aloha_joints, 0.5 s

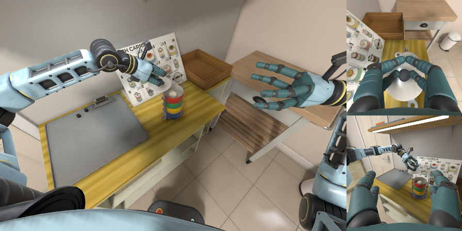R joints 25 27 11 113 -69 88 -128, 441 -155 354, 12 99 -7, 99 -13 -3, 112, tips 19 -66 131, 19 66 131, -19 66 131, -19 -66 131. L joints 84 65 -78 113 -96 46 -81, 566 154 251, 58 -52 -62, -66 -75 0, 0, tips 19 10 128, 19 -5 126, -19 -18 131, -19 19 131. Torso joints 732. Base. Camera 128 15 566, 61 12 -78, 20 -98 0
[1.471, 1.138, -1.366, 1.976, -1.680, 0.797, -1.421, 0.00, 0.019, 0.010, 0.128, 0.019, -0.005, 0.126, -0.019, -0.018, 0.131, -0.019, 0.019, 0.131, 0.433, 0.464, 0.198, 1.974, -1.211, 1.531, -2.225, 1.00, 0.019, -0.066, 0.131, 0.019, 0.066, 0.131, -0.019, 0.066, 0.131, -0.019, -0.066, 0.131, 0.732, 0.000, 0.000, 0.000]

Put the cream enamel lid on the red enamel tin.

[1.455, 0.896, -1.370, 1.803, -1.651, 0.791, -1.523, 0.00, 0.019, 0.007, 0.127, 0.019, -0.001, 0.124, -0.019, 0.001, 0.123, -0.019, 0.000, 0.124, 0.431, 0.464, 0.199, 1.977, -1.209, 1.531, -2.224, 1.00, 0.019, -0.066, 0.131, 0.019, 0.066, 0.131, -0.019, 0.066, 0.131, -0.019, -0.066, 0.131, 0.732, 0.000, 0.000, 0.000]
